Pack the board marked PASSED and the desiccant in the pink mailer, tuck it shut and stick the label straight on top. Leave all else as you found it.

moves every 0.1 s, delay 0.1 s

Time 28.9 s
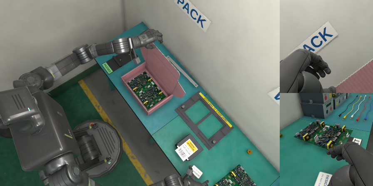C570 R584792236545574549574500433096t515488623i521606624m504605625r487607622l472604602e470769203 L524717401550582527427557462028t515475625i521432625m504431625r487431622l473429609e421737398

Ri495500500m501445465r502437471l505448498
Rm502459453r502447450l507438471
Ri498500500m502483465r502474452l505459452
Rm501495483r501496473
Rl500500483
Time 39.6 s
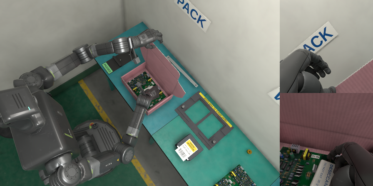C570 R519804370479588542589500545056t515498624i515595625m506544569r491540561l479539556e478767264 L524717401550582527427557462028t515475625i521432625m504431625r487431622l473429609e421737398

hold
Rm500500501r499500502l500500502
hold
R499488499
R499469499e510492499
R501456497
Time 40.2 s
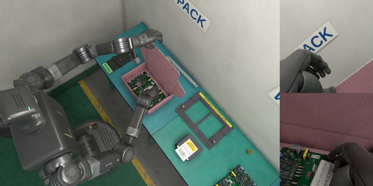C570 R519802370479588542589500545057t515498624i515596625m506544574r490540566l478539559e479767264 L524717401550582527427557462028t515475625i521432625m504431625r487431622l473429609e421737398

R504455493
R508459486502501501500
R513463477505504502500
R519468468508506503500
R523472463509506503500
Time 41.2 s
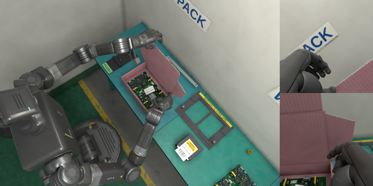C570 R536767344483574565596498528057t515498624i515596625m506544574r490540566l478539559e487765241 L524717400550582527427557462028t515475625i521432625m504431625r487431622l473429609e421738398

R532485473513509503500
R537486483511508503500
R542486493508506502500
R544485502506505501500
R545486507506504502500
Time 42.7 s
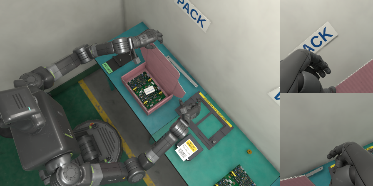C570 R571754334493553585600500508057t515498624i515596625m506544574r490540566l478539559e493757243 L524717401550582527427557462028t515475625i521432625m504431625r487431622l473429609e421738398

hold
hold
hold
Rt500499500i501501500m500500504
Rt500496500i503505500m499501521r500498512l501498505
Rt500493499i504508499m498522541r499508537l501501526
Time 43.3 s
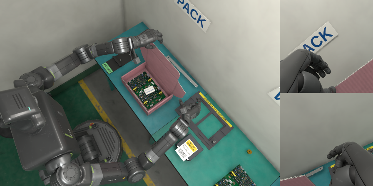C570 R571754335493553585600500508058t515497624i516597625m506543577r490540567l478539559e493757243 L524717401550582527427557462028t515475625i521432625m504431625r487431622l473429609e421738398

Rt500492499i505508499m498555544r496544553l497524546
Rt500494499m499553528r498561541l492560538
Rm500539508r499551517l492562516
Rm500518500r501527501l496536498
Rr500513498l500512495
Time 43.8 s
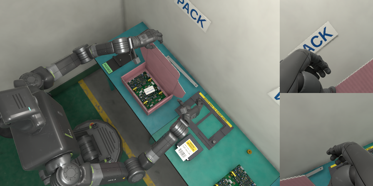C570 R571754335493553585600500508096t515488623i521606624m504601625r487597623l472596606e493757243 L524717401550582527427557462028t515475625i521432625m504431625r487431622l473429609e421738398

Rt500502501i500494501m500496500r500500499l501488504 L499500500
Rt500508501i500488501m500488500r500491499l501493503 L499508499e496503501
Rt500511501i500485501m500488500r500489499l501490504 L498517499e493508501
Rt500513501i500488500m500488500r500489500l500491501 L498521499
Ri500488500m500488500r500488500l500485501 L498519499
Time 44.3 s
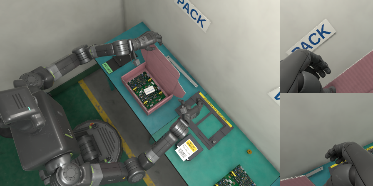C570 R571754334493553585600500508082t515496624i521592625m504594625r488594621l472589609e493757243 L524722401550582527427557462028t515475625i521432625m504431625r487431622l473429609e419739398

Rt500505499i500488500m500488500r500488500l500488500 L498511500
Rt500503498i500488500m500488500r500488500l500496500 L499503500
Rt500508499i500488500m500488500r500488500l500496500 L499499499
Rt500510500i500495500m500493500r500494500
Rt500512500i500495500m500495500r500495500
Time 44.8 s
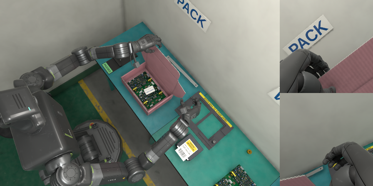C570 R571754335493553585600500508050t515508624i521573625m504575625r488575622l472575609e493757243 L524726400550582527428557462028t515475625i521432625m504431625r487431622l473429609e417743398

Rt500512500i500498500m500497500r500497500
Rt500502500i500497500m500498500
Rt500505499i500496499m500497499
Rt500504500i500500499m500499500
Rt500504500i500499500
Rt500506499i500498500m500499500
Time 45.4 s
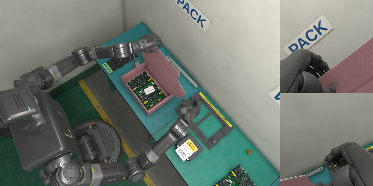C570 R571754335493553585600500508033t515521624i521568625m504570625r488571622l472573609e493757243 L524726400550582527427557462028t515475625i521432625m504431625r487431622l473429609e417743398

Rt500501500i500501501m499500500
Rm500501500 Lt500494500i500504500m500505500r500506500l500505500
Rm500501500
Ri500501500 Lt500494500i500504500m500505500r500506500l500505500
Lt500495500i500504500m500505500r500506500l500505500
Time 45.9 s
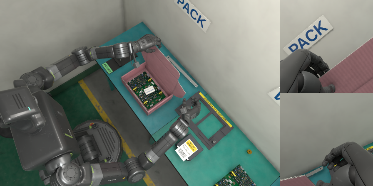C570 R571754335493553585600500508032t515523624i521570626m504570625r488571622l472573609e493757243 L524726400550582527427557462019t515470625i521435625m504436625r487436622l473433609e417743398

Lt500495500i500504500m500505500r500506500l500505500
Lt500495500i500504500m500505500r500506500l500505500
Lt500495500i500504500m500505500r500506500l500505500
Lt500495500i500504500m500505500r500506500l500505500
Lt500498500i500505500m500505500l500505500
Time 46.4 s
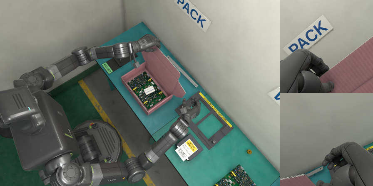C570 R571754335493553585600500508032t515523624i521570626m504570625r488571622l472573609e493757243 L524726400550582527427557462006t515463625i521441625m504443625r487445622l472441609e417743398

Lt500500499i501500500m500505500l501500500
Lt500492497i500502499m500500499r500502499l501501500
R499499500 Lt501485495i500504498m500501498l500501500
L499499499500499499500t502480493i499508497m500502498l500502499
Lt502480493m500504498r501503499l500503499
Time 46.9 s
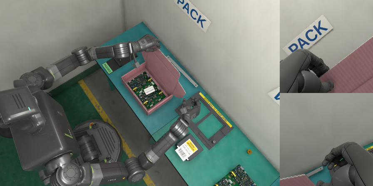C570 R571755335493553585600500508032t515523624i521570626m504570625r488571622l472573609e493757243 L524726400550582527427557462002t515462624i521443625m504446625r487448622l472442610e417743398

Lt502482493l501503499
L499498500500500500500t502482494r501504498l501502499
hold
hold
hold
hold
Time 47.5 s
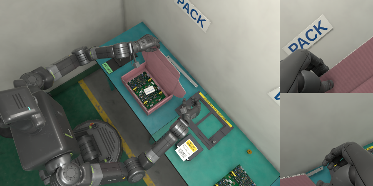C570 R571755335493553585600500508032t515523624i521570626m504570625r488571622l472573609e493757243 L524726400550582527427557461001t515461625i521444625m503446625r487448622l472443609e417743398

L492500495504499493500
L485502490507499487500
L483505488508500485500
L484508489508500485500
L486512490508499485500
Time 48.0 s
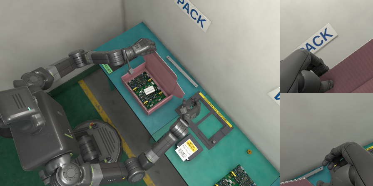C570 R570754334493552585600500508032t515523624i521570626m504570625r488571622l472573609e493757243 L518727397564569534439572468001t515461625i521443625m503446625r487447622l472442609e410750398

L487516491508499485500e476529489
L489520493507499486500
L491524494507499486500
L494527496507499486500t502486495i500510497m501506498l501503499
L496529498507499486500
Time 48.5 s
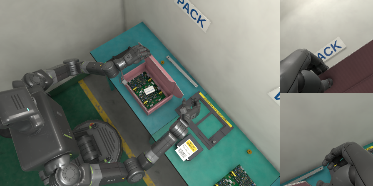C570 R570754334493552585600500508032t515523624i521570626m504570625r488571622l472573609e493757243 L512732392579543543462590480000t515456623i521442625m503444625r487445623l472441609e398765392

L498529500507499486500
L500528501507500486500e490524469
L502528502506500486500t501488495i499508497m501508496r501507497l499499501e494513482
L503527503506500486500
L505525504507500486500
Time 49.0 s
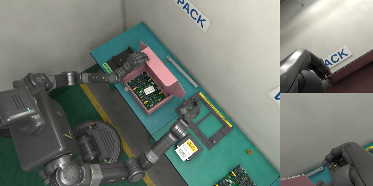C570 R571754334493552585600500508032t515523624i521570626m504570625r488571622l472573609e493757243 L512743392587514547488599493000t515459624i521445625m504445625r487446622l473443609e390778378

L506522504507500487500t502485494i499505498m500506497l500501500
L504515503504501492500
hold
hold
hold
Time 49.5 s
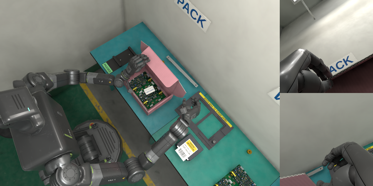C570 R571754334493552585600500508032t515523624i521570626m504570625r488571622l472573609e493757243 L513748393588494548505600503000t515459624i521445625m504443626r487444623l473443609e394776380

L498499498495500507500t501493497i500503499m500504498r501504498
L494493495492501511500t500499500i501500500m500501500r500501500
L486493490493502511500t500501500i500499500m500499500r500499500l500499500
L480494486494501509500t500501500i500498500m500498500r500498500l500498500
L476496487494500507500t500502500i499498500m500497500r500497500l500497500
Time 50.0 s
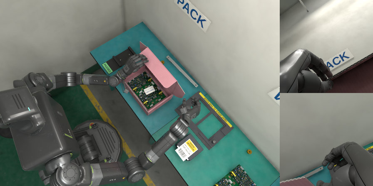C570 R571754335493552585600500508032t515523624i521570626m504570625r488571622l472573609e493757243 L508746389588512547490599495003t514461624i521442625m504442626r487443623l473442609e387780376

L476498494494500506500t500503500i500498500m500497500r500497500l500496500
L480501509489501505500t500510500i500491500m500492499r500491499l500492500
L485504523484502503500t500514500i500484500m500487499r500484499l499488500
L488506533481502502500i500484500m500487499r501486498l500491500
L488506538481502503500i500494500m500491499r501492498l500493500
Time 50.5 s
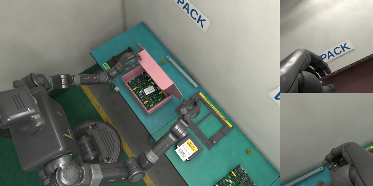C570 R571754334493552585600500508032t515523624i521570626m504570625r488571622l472573609e493757243 L499747394587527541482595476028t514472624i521429625m504429625r487428622l472431609e379782375

L489506538481501503500t501503500i500502500r501500499l500497500
L490506536481501502500i500506500m500502500r500504500e488483525
L491505533481502502500i500506500m500505501r500505501
L492503529481502503500i500502500m500506501
L492503528481501503500
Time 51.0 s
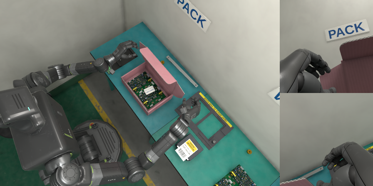C570 R571754335493553585600500508032t515523624i521570626m504570625r488571622l472573609e493757243 L494751415586545523475577442033t515476624i521430625m504427625r488428622l473427609e371771390

L493504528481501503500
L495504523481502502500
L497502518481502502500
L500501514482502503500
L502501512482502503500
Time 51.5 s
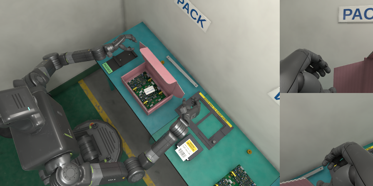C570 R570754335493553585600500508032t515523624i521570626m504570625r488571622l472573609e493757243 L492754426584554504470554421032t515477624i521430625m504429625r488429622l473427609e368762399

L504500511481502503500
L505499510481502503500
L506499510482502503500
R498499500 L506499510482501503500e508480513
R493499505500501500500 L507499508481501503500
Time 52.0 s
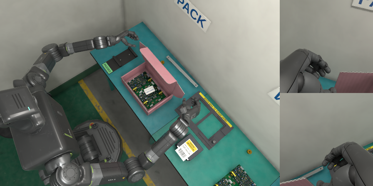C570 R570754335493553585600500508032t515523624i521570626m504570625r488571622l472573609e493757243 L495755431581556482464522409032t515477624i521430625m504429625r488429622l472427609e370751407

R488500511 L508499504482502502500
R487500515500501500500 L510499497488502501500
R487500516 L513499490
R487499515e497501508 L515499483499500501500
R488499513 L515498480
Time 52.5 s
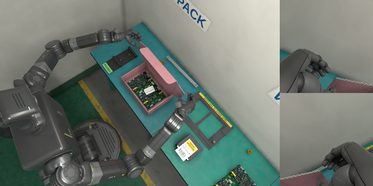C570 R564755343495553585600500506032t515523624i521570626m504570625r488571622l472573609e491759248 L502755429578553468462500407032t515477624i521430625m504429625r488429622l472427609e378747409

R492499507 L509497486
hold
hold
L499499499
R500498499
hold
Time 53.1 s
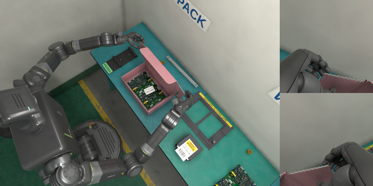C570 R562755345495553585600500506032t515523624i521570626m504570625r488571622l472573609e490760249 L504755426578553468462500407032t515477624i521430625m504429625r488429622l473427609e381748408

L500499498
R501498498 L501499497
hold
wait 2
Rt500505500i500494500m500495500r500495500l500495500 Lt500495500i500505500m500505500r500505500l500505500
L499499499
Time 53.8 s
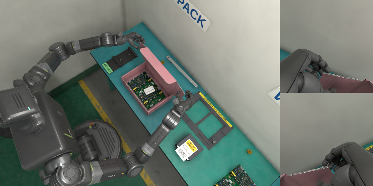C570 R563755345494553585600500506032t515523624i521570626m504570625r488571622l472573609e490759249 L505755426578553468462500407032t515477624i521430625m504429625r488429622l472427609e381749408

Ri500494500m500495500r500495500l500495500 Lt500495500i500505500m500506500r500505500l500505500
Rt500504500i500494500m500495500r500495500l500495500 Lt500496500i500505500m500506500r500505500l500505500
Rt500504500i500494500m500495500r500495500l500495500 Lt500496500i500505500m500505500r500505500l500505500
Rt500504500i500494500m500495500r500495500l500494500 Lt500496500i500505500m500506500r500505500l500506500
Rt500504500i500494500m500495500r500495500l501494500 Lt500495500i500505500m500506500r500505500l500506500
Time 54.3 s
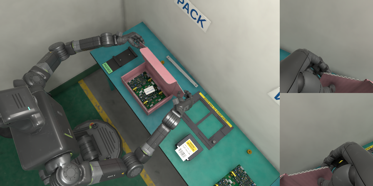C570 R563755345494553585600500506016t515530624i521561626m504562625r488563622l472565609e490759249 L504755426578553468462500407017t515470624i521438625m504438626r488437622l473435609e381749408

Rt500504500i500494500m500495500r500495500l501494500 Lt500495500i500505500m500506500r500501500l500506500
Rt500499500i500493500m500495500r500499500l500494500 Lt499500500i500506500m500506500l500506500
Rm500495500r500500499l500495500 Li500506500m500506500l500506500
R499499499m500495500l500495500 Li500506499m500501499
Rt500504499i500496499m500500499r500499500l500495500 Lt501490497i500502498m500501498r500502499l500505500
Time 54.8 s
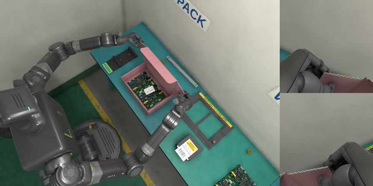C570 R563755345495553585600500506007t515531625i521552626m504555625r487560622l472556609e490759249 L504755426578553468462500407007t515468625i521446626m504446626r488439622l472444610e381749408

Rt501511498i499494498m500500499r500499500l500495500 Lt502483495i500504497m500502498r500502499
Rt502517495i499491496m500498498r500498499 Lt502479493i499505497m500504498r500503499
Rt502518494i499491496r500498499 Lt502483494m500506497
Rt502518494i499491497m500496499 Lt502485495
Rl500499500
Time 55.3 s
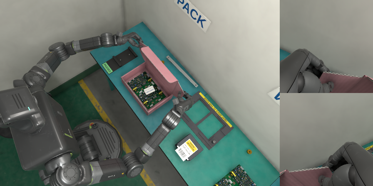C570 R562755345494553585600500507001t515535624i521548625m504553624r487559621l472550610e490759249 L505755425578553468462500408001t515463624i520449624m504445625r487439622l472449610e381749408

Rt501516495 Lr500503499
Lt502485495
hold
R496499497500503499500 L496498497500497500500
R490499494499508499500 L492499492500493500500
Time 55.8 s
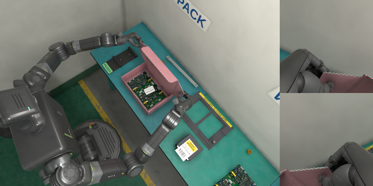C570 R562755345494553585600500507001t515535624i521548625m504552625r487558621l472549610e491759249 L505755425578553468462500408001t515463624i520449624m503446625r487440622l472449610e381749408

R485499493500511500500 L489499487500490500500
R482499494500511500500 L489498484500488500500
R481499497500511500500m501496498r501498499 L492498482500488500500
R481499500500511500500e487512507 L495498481500489500500
R481499503501511500500t502514495m501494497e491508505 L498498479499489499500t503487495i500506497m501507497r501504499
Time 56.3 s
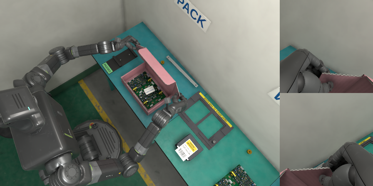C570 R556755342510554584599500489000t514537624i521549625m504554625r487559621l472549610e484767249 L500755421583553483479501402000t514462624i520449624m503445625r487439622l472449610e380755404

R480499506501511500500e495504505 L501498478499489499500
R480499508500511500500t503512496i499489496r499500500e497501508 L503498477500489500500t503489496i500509497m501508497
R481499510500510500500e498499511 L505498477500490500500
R482499512500510500500e500497513 L507497478500490500500i499510496m501505498
R482499514500511500500t501513495i499490496m500498499e501494516 L509498478500490500500
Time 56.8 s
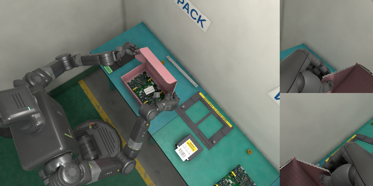C570 R548755345528553580595499468000t516537624i521550626m505551624r487558621l472549610e481769252 L499755412585553501501500400000t516461623i521447625m504448625r488443621l472449610e388763397

R484499515500511500500e502492518 L511498480500490499500t501488496i500509496m500502499
R486499517500510500500e500492522 L513498481500490499500
R489499515500506501500t499514495m500501500r501500500e498495520 L512498483500493500500
R492500510500502501500e498498512 Lt497489496i499511496
hold
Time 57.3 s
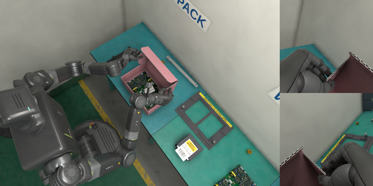C570 R543754350544553572586499448000t518536624i520553626m504550624r487558621l472549610e481766261 L503755406583553519522501402001t519461624i521443626m504447625r488443621l472449610e401766389

Rt497512495
hold
R500500500501493500500t498506498i500493498e506498489 L500499498499506500500t498495499i500507498m500503499
R507501491501486501500t500500501i500501500 L493499507499513500500t501500500i500501500m500501500
R511501481500482501500t500499500m500501500r500501500l500501500e516497458 L484499513500517500500t500501500i500499500m500499500r500499500l500499500e458491525
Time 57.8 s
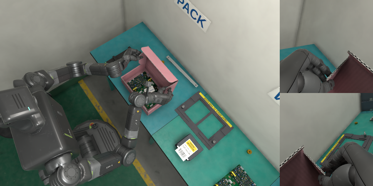C570 R543754350544553573586499449001t517536623i520553626m505551623r488558621l472549610e482766260 L503755406583553518521500402001t518461624i521443626m504446626r488443621l472449610e401766389

R510500474500483500500t500499500i500502500m500502500r500502500l500502500e514496453 L477499516500516499500t500502500i500498500m500498500r500498500l500498500e451488526
R510499468500485500500t500498500i500504501m500503501r500503500l500503500 L471499517500513499500t500503500i500497500m500497500r500497500l500497500e449485523
R507498466500488500500t500497500i500506501m500504500r500504500l500504500 L469498516500511500500t500503500i500497500m500497500r500496500l500496500e450483519
R507498471499487497500t500492500i500514501m500511501r500509501l499512500 L474498514503513500500t499509500i500492499m500490499r500491500l499489500
R508498483498482492500t499486500i500518500m500515501r500514501l500520500 L487498511508518500500t498515500i500488499m500486499r500486501l500484500
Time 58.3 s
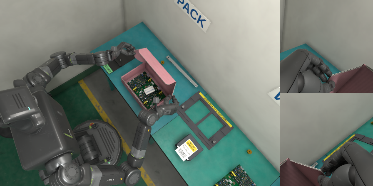C570 R547755337522553582597500474005t517533624i520553626m505554624r488561621l472552609e488764237 L490755414585553496495500400007t518464624i521440626m503443626r488440621l473446609e376760401

R510499493498478489500t499483500i500515498m500519501r500516501l500519500 L497499510511522500500t498519501i500484500m500482500r500485501l500482500
R511499499498476488500t499486500i501516498m500516501r500513500l501518500 L503498510513523499500i500488500m501487500r500488500l500483500
R512498502497477488500t499493500i501510499l501512500 L506498510513523499500t499508500r500494500l500488500
R513497503497479488500t499499500r499501500 L507497511512522499500
R513497503498481489500 L507497511511519499500m500499500
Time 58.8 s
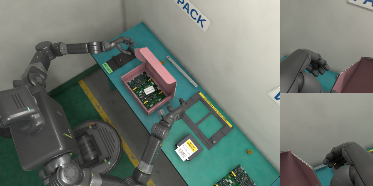C570 R551755333499555583597481514047t516514624i521577625m504577625r488580622l472579610e494753221 L488755419579555474458519411046t516484625i521422625m504423625r488422621l472422610e362746409

R511497502499487492500r500498500 L506497508508513499500
R508497502500492495500 L504497505505508499500
R505498502499494497500 L504498502503507500500
R504498501499494497500 L504497502503506500500
R504498502499494496500 L503497504504506500500
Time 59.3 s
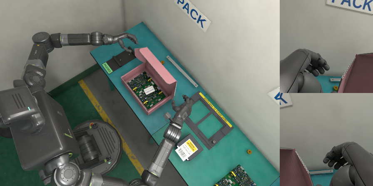C570 R556754335487558580588469536048t515515624i521578625m504578625r488579622l473581610e500741221 L491754422572558463438530427048t515485624i521422625m504422625r488421622l473420610e364733414

R505498502499494496500 L503499502503507500500
R505497502499494497500 L504497503503506500500
R505497503499493496500 L505497506505506500500e509494502
R505498505499491495500e499510521 L506497505506508500500e511506500
R505497506499490494500e498511525 L507496503506510499500e512517497
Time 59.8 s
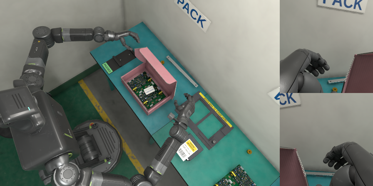C570 R559753336482561577581465547048t515515624i521578625m504578625r488579622l473581610e501740226 L494754425568561459431535437048t515485624i521422625m504422625r488421622l473420610e368726417

R505498505499490494500 L507497502506511499500
R505497506499489494500 L508496502506511499500
R502496513498484491500 L514495497509515499500
R499493520498480488500 L520494491512520499500
R494493524498480489500 L522494486511520499500
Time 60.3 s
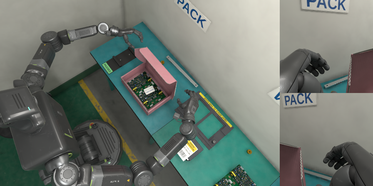C570 R562752341473566570563457565048t515515624i521578625m504578625r488579622l473581610e502741241 L499752426559565453420543459048t515485624i521422625m504422625r488421622l473420610e378735415

R489495524498484491500 L520495482509516499500
R484497522499491495500 L517495479506509499500
R483498519 L515496477
R483499518 L515498477
R483499516501501499500 L513499476e507500498
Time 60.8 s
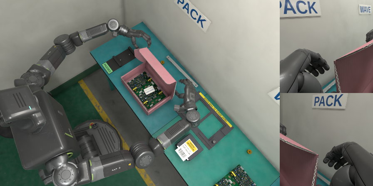C570 R555751355465571561540453578048t514515624i521578625m504578625r488579622l473581610e502733261 L510751416549571449414548485048t514485624i521422625m504422625r488421622l473420610e394737411

R481501505503501496500 L501501478502500497500e493502501
R478505492505500493500t504503501 L487504480505500493500t504497501
R476507485507500492500t506504501e494531464 L480507480506500491500
R476509484507500492500e492528466 L479508480506500491500t506496501
R477511485507500492500t507504500 L481510480506500491500t507496500
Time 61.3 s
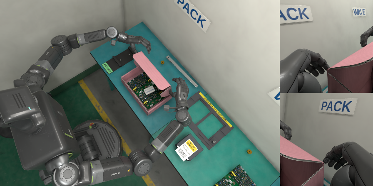C570 R545752353474570566535443574049t511514624i521578625m504578625r488579622l473581610e499746246 L506752407555570455419557489049t511486624i521422625m504422625r488421622l473420610e383740412

R477512486508500493500t508503500 L482512481505500491500t508496500
R478514487507500493500t508503500 L482514481505500491500
R479515487507500492500t509503500 L483515482506500491500t509497500
R480516488507500492500t509503500 L484516483506500491500
R481518489507500492500t510503501 L485517483505500491500t510497500
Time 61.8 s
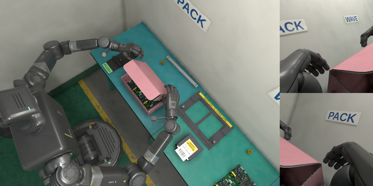C570 R536758347484566573525431568048t512515624i521578625m504578625r488579622l473581610e493757236 L497758400565566462428569496048t512485624i521422625m504422625r488421622l473420610e372749409

R482519490508500492500 L486519484505500491500t510496501
R483520491508500493500t510503501 L487520485505500491500t510496501
R484522492507499493500 L488521486506500491500t510496501e491531473
R485523493507499492500t509503500 L489522487506501491500
R487523494507500492500 L490522488506501491500t509496500
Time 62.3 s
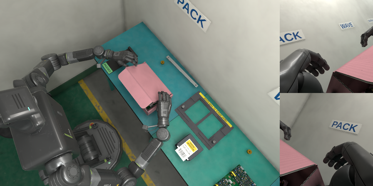C570 R529768341494558581513420559048t514515625i521578625m504578625r488579622l473581610e481770231 L490768395576558470440580505048t514485625i521422625m504422625r488421622l473420610e364764397

R488522495507500493500 L492521490505500492500
R491515498 L495514492502500495500
R494506500502500499500t508502499 L499505495500500498500t508495499
hold
hold
